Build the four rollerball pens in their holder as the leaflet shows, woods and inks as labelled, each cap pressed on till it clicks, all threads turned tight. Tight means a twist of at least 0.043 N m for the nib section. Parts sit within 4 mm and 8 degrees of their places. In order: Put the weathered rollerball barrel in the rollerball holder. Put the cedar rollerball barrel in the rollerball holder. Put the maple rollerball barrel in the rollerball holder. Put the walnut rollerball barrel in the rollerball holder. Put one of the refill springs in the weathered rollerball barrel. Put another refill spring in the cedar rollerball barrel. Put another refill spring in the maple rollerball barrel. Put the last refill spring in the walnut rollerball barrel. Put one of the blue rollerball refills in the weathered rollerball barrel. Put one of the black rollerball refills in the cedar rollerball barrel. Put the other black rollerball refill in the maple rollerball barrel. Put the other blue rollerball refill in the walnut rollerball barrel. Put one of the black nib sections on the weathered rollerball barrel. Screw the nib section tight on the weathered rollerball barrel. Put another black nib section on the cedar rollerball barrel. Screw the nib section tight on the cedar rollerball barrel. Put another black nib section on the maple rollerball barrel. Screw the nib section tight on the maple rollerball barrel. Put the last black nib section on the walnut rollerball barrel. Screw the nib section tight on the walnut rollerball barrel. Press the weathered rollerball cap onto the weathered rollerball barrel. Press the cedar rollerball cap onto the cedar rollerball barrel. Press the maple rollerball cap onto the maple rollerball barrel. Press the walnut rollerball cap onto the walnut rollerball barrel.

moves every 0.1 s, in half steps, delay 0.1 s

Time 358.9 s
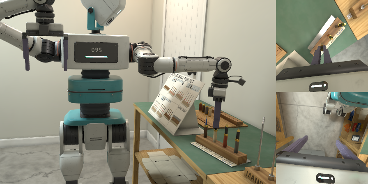C512 R413536511500600500598500520128e343491528 L587595529500600500473500404011e512530529

L502518499500588500500
L500518500501594502500
L500518500501596502500
L501518502501596502500
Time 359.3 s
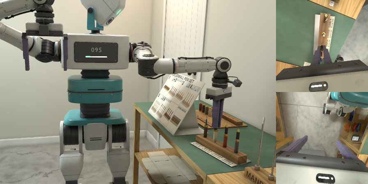C512 R413537511500600500598500520128e343491528 L587595529500600500420500440011e512531529

L499518503500594500500
L498518501502594499500
L500518500502596499500
L501518502503596501500
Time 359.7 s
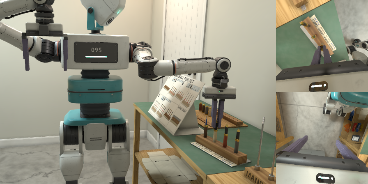C512 R413537511500600500598500520128e343491528 L587595529501600499400501507011e512534530

L501518502503594501500
L501518502501594502500
L500518500501596502500
L500518500500596500500
